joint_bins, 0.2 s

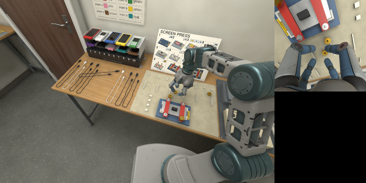R joints 69 -87 28 93 0 60 6, 517 -27 79, 0 0 -100, 98 20 0, 44, tips 0 -31 157, 32 0 157, 0 31 157, -32 0 157. Torso joints 530. Base. Camera 13 173 691, 59 8 -80, 13 -99 0

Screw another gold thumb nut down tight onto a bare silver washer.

119 139 140 118 130 125 81 69 128 128 128 128 128 128 128 128 128 128 128 128 128 128 128 128
